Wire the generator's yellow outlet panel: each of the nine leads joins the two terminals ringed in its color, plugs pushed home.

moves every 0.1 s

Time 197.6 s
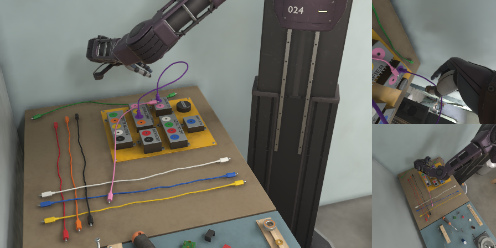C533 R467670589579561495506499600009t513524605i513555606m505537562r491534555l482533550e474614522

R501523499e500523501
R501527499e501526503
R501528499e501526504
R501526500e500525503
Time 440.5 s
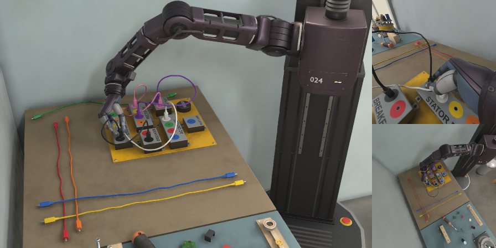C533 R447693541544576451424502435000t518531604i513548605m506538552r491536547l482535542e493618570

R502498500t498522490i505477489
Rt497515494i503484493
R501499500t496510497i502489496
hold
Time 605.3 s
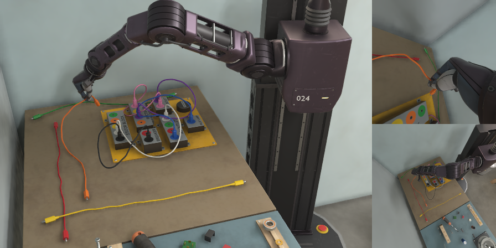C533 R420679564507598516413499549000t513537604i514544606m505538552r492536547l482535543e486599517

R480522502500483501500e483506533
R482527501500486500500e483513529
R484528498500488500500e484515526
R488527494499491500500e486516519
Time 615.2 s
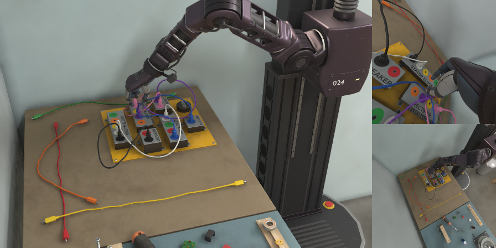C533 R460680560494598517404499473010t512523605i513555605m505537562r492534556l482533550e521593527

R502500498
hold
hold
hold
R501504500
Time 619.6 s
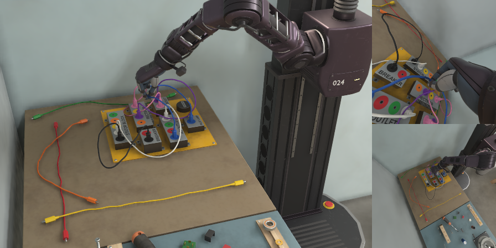C533 R470671555496599516401499487000t513536604i514543605m506538552r492536547l482535543e533588517

R531479485500513500500
R532479485500514499500
R532480485500514499500
R532482486500513500500e544480502
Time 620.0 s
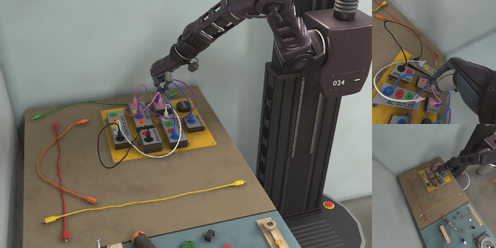C533 R480664550499599517400499502000t513536604i514543605m506538552r492536547l482535543e550579515

R532486485500513500500e542497485
R532495484500513500500e540516467
R532503482500513499500e537530458
R533510482500513499500e536538457
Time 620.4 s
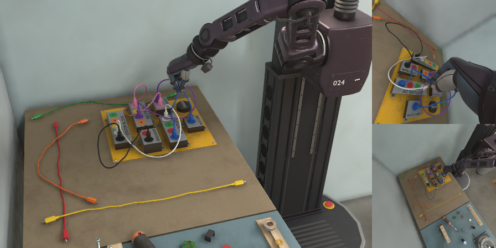C533 R492659544502599517402498519000t513536604i514543605m506538552r492536547l482535543e567582505

R533513482500513499500
R533515483500513500500
R533515483499513500500
R532516484499513500500
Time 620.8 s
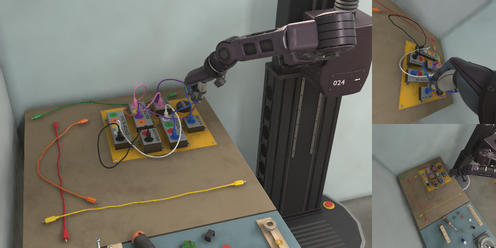C533 R506665536505598517407498538000t513536604i514543605m506538552r492536547l482535543e582599492

R530517485499511499500
R524519487500509499500e526528493
R519522489500507500500e518515499
R514525492500506500500e509506500
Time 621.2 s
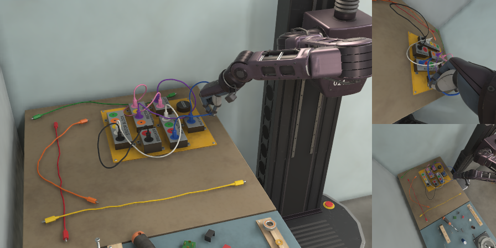C533 R516673530508598516413499549000t513536604i514543605m506538552r492536547l482535543e593611488

R511526494499505500500e502503500
R509527494499504500500e498502499
R509527494500503500500e497502499
R508525495500502500500e496501498
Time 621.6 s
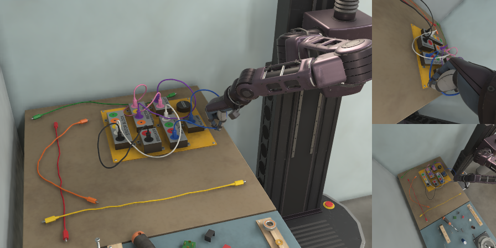C533 R520683527508599515416499554000t513536604i514543605m506538552r492536547l482535543e594613488

R508522496500502500500e496501498
R506515497e493499500
R504509498e495498500
R502504499499501500500e496498500
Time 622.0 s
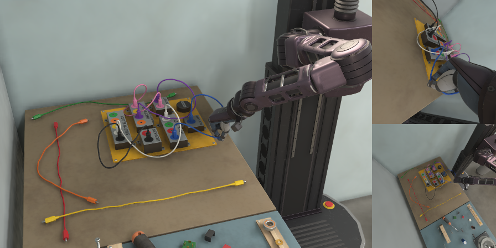C533 R522690526509598515417499556000t513536604i514543605m506538552r492536547l482535543e592613488

hold
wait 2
R501499501
hold
R500499502
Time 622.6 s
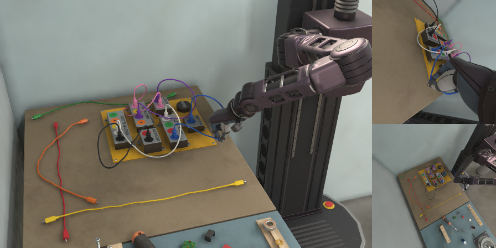C533 R522691526509599514417499556000t513536604i514543605m506538552r492536547l482535543e592612488

R500499502
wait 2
Ri504479490
R501499501t501514494i502486494m500499502r500499501l500500501
Rt500500498i500500498m500498506r500498505l501499505
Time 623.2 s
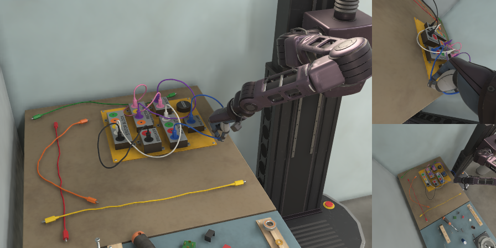C533 R522690526509599514417499556000t513536604i514544606m506538553r492536547l482535543e592612488

Rt500490500i499510500m500500507r500499505l500499504
Rt499488500i498512500m500501506r500499507l500499505
Rt499489501i498511501m500500505
Rt500495500i499504500r500499503l501499502
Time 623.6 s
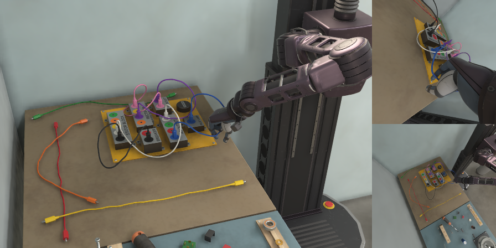C533 R522690526509599514417499556009t512524604i513555605m506537562r492534555l482533549e592612488

Rt500499500l501500501
Ri500499500
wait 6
R501499501
hold
hold
hold
hold
hold
R501498500
R501495500
R501485501e504489505
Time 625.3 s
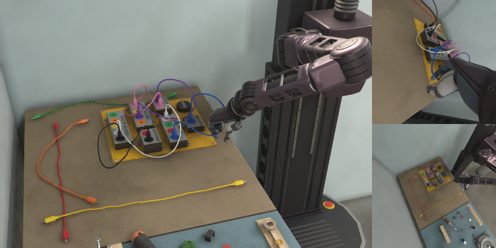C533 R522690526509599514417499556009t513524604i513554605m506536563r492534556l483533550e592612488

R501473501e507479510
R501462501e510471515
R501458501e512471518
R500464501501500500500e510476516
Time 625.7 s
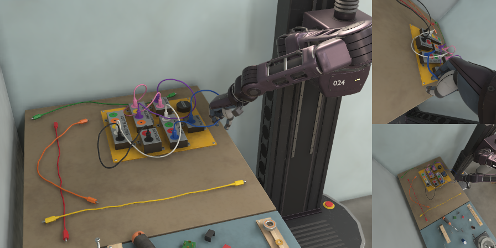C533 R522677526509599514417499556009t513524604i513554605m506536563r492534556l483533550e596602493

R500475500e506483512
R500486500
hold
hold
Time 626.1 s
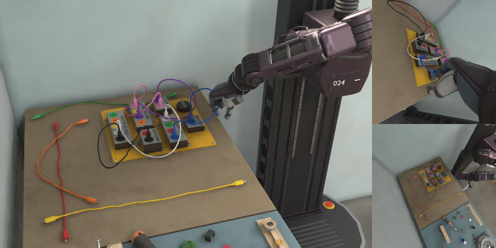C533 R522670526509598515417499556009t513524604i513554605m506536563r492534556l483533550e598597496

hold
hold
hold
hold
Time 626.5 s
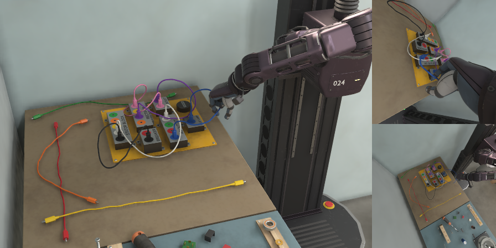C533 R522670526509598515417499556009t513524604i513554605m506536563r492534556l483533550e598598496

R500501500
hold
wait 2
R501499501
Rt500495500i500505500
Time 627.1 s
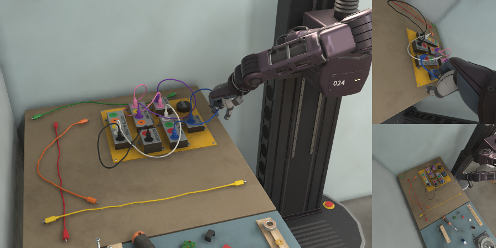C533 R522671526509598515417499556009t513524604i513554605m506536563r492534556l483533550e597598496

R498500503
R495502505e488492501
R489503508500499500500
R485503509500498500500
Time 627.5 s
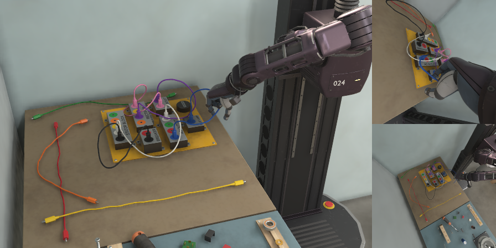C533 R520671528509598515417499556016t512519604i513559605m506536563r492534556l483533550e593595496

R481498506500494500500
R479492502500489501500
R478487498500485501500e482482510
R480486497500485501500e485483511
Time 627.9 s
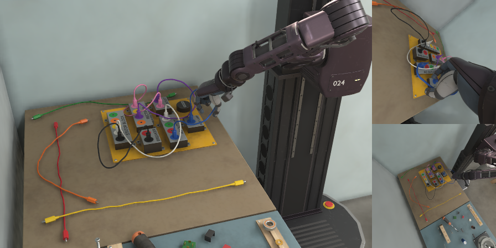C533 R511669529507598516411499545016t512519604i513559605m506536563r492534556l483533550e585590499

R484488497500487500500e487487509
R488491498500491500500e491490507
R494495500e495495504
Re498498502
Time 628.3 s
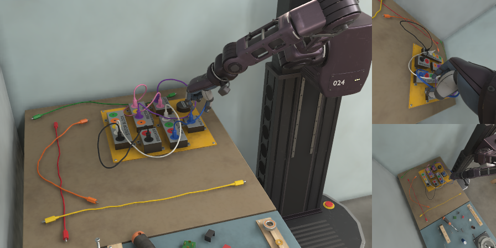C533 R506666528505598517406499533016t512519604i513559605m506536563r492534556l483533550e581586502

hold
R501499500
hold
R501497500t500496500i500504500
R503493500
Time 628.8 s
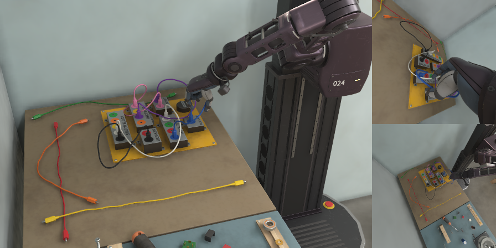C533 R506665528505598517406499533017t512519604i513560605m506536563r492534556l483533550e582586502

R504487500
R506479499e518503499
R507474499e521505499
R507473498e522506499
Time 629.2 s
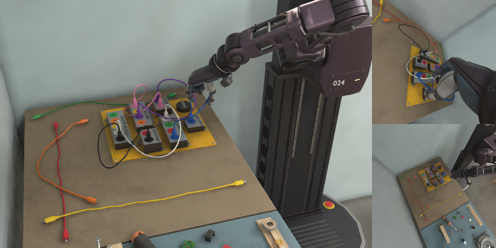C533 R508658527505598517406499533022t512516604i513563605m506536563r492534556l483533550e588587502

R506476499e517506499
R505481499e512506498
R503488499e507505497
R502495500e503503498
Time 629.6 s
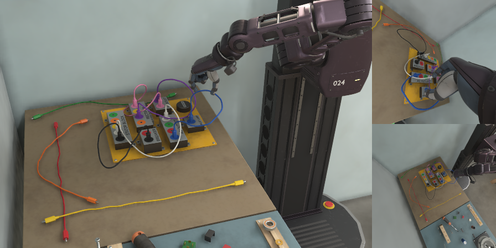C533 R509651527505598517406499533022t512516604i513563605m506536563r492534556l483533550e593589501

Re501501499
hold
hold
hold
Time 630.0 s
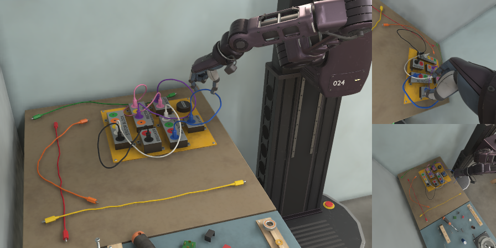C533 R509651527505598517406499533022t512516604i513563605m506536563r492534556l483533550e594589501

hold
hold
hold
B501499495
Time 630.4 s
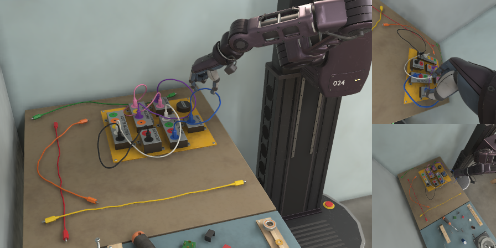C533 R509651527505598517406499533022t512516604i513563605m506536563r492534556l483533550e594589501

B502496485
B502493473
B503491461
B504488451
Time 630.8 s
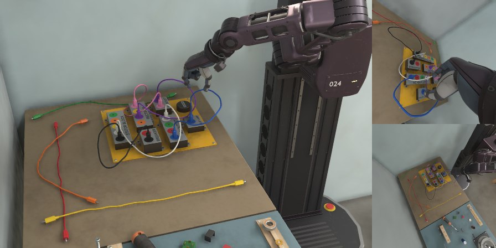C533 R503651532506598517408499540022t512516604i513563605m506536563r492534556l483533550e585589501

B505486442
B506484434
B507483428
B507481424
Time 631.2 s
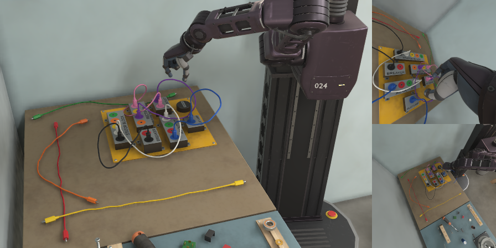C533 R489651550509598515418499557022t512516604i513563605m506536563r492534556l483533550e563589503

B506481422
B506480420
B506481421
B507481423
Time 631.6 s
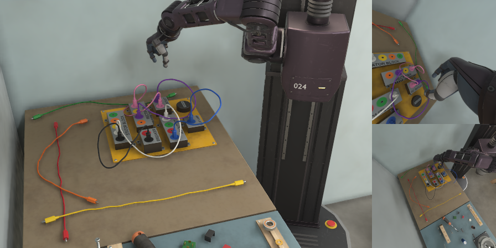C533 R477651571512598513431499572022t512516604i513563605m506536563r492534556l483533550e538589512

B506482426
B506484433
B505486440
B504488450
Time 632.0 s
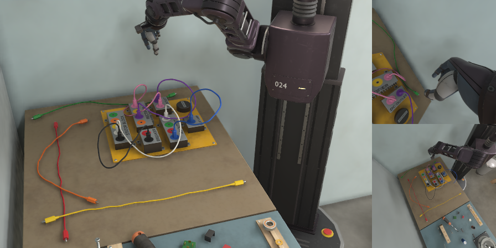C533 R470651597515598510449499586022t512516604i513563605m506536563r492534556l483533550e518589523

R502499499500499501500 B503490460
B503493471
B502496482
hold
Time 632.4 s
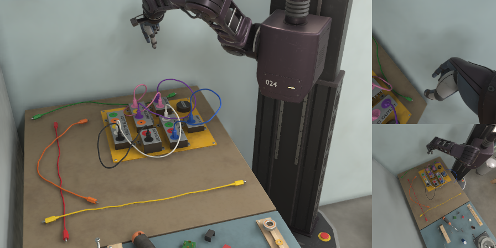C533 R469651608515599509457499590022t512516604i513563605m506536563r492534556l483533550e511588530

hold
hold
hold
R499500497500498500500t500502500i500498500
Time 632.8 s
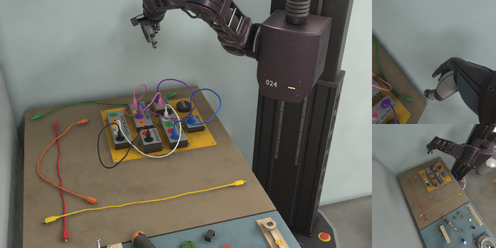C533 R469651608515599509457498590022t512516604i513563605m506536563r492534556l483533550e511588531

R498500493500496501500t500505500i500495500e504502496
R497500485499491502500i500495500e510502494
R494501478499487502500t500504500i500495500e516497495
R491502472498483502500t500503500i500495500
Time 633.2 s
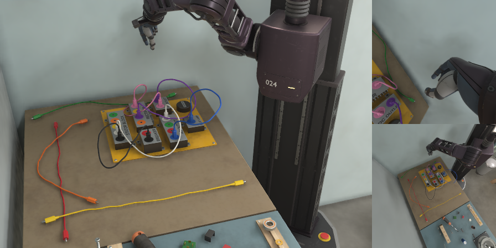C533 R467651603512599510448498585014t512520604i513558605m506536563r492534556l483533550e514589529

R490503469498481502500t500503500e525483506
R490502468498480503500t500499500i500499500e526479512
R490502467497480503500t501505499i501494498m500500499r500500499e524475519
R489502467497480502500t500502500i500499500m499500500r499500500e521472526
